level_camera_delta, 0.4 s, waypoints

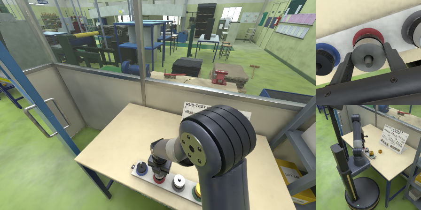R 10 678 286, 0 100 -1, 93 0 -37, 55. Base. Camera 753, 0 61 79, 100 0 0

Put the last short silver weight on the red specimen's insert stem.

R500505500500500500491 B500500500
